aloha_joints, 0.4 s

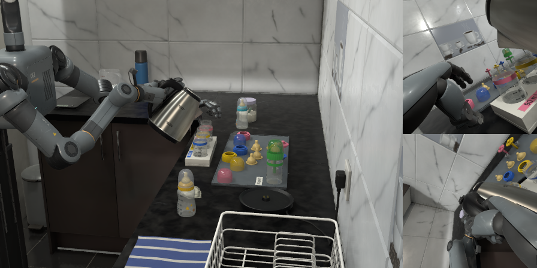R joints 35 -1 -58 95 -13 -38 154, 503 305 270, 10 99 10, 91 -5 -40, 0, tips 39 71 99, 23 42 108, 6 35 71, -13 33 64. L joints 27 43 10 54 110 -59 -69, 693 427 86, 50 -50 -71, -67 29 -68, 68, tips 16 -4 123, 27 -88 125, 6 -89 125, -13 -40 67. Torso joints 718. Base. Camera 837 -1664 727, -8 94 -32, 100 8 -1
[0.476, 0.742, 0.173, 0.944, 1.928, -1.024, -1.213, 0.71, 0.016, -0.004, 0.123, 0.027, -0.088, 0.125, 0.006, -0.089, 0.125, -0.013, -0.040, 0.067, 0.612, -0.025, -1.021, 1.653, -0.229, -0.666, 2.690, 0.00, 0.039, 0.071, 0.099, 0.023, 0.042, 0.108, 0.006, 0.035, 0.071, -0.013, 0.033, 0.064, 0.718, 0.000, 0.000, 0.000]

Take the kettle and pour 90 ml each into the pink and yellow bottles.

[0.466, 0.744, 0.173, 0.962, 1.929, -1.020, -1.206, 0.71, 0.016, -0.004, 0.124, 0.028, -0.089, 0.125, 0.006, -0.089, 0.125, -0.013, -0.040, 0.066, 0.640, -0.023, -1.029, 1.622, -0.160, -0.643, 2.694, 0.00, 0.035, 0.084, 0.084, 0.022, 0.035, 0.103, 0.006, 0.037, 0.068, -0.013, 0.035, 0.058, 0.719, 0.000, 0.000, 0.000]
